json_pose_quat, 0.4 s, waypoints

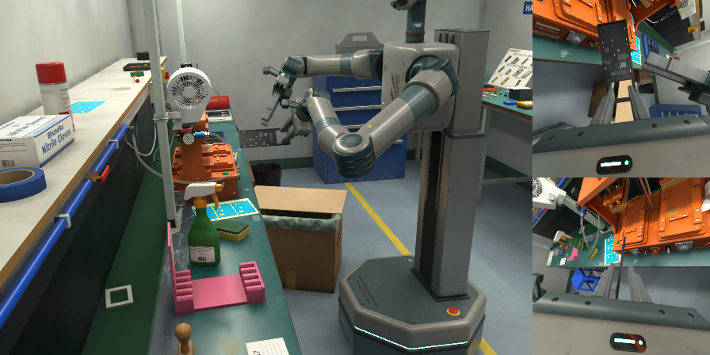R 574 -106 237, 50 56 -66, 0 -76 -65, 31. L 513 -50 189, 31 -73 -61, 0 -64 76, 32. Base. Camera 780 1654 632, -11 -94 -33, -99 13 -3
{"right": {"position": [0.574, -0.106, 0.237], "rotation": [0.333, -0.907, 0.089, -0.242], "gripper": 0.031}, "left": {"position": [0.513, -0.050, 0.189], "rotation": [0.417, 0.895, 0.064, 0.143], "gripper": 0.032}, "base": [0.000, 0.000, 0.000]}

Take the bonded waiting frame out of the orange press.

{"right": {"position": [0.595, -0.085, 0.210], "rotation": [0.338, -0.907, 0.088, -0.237]}, "left": {"position": [0.513, -0.049, 0.189], "rotation": [0.417, 0.895, 0.064, 0.144], "gripper": 0.042}}
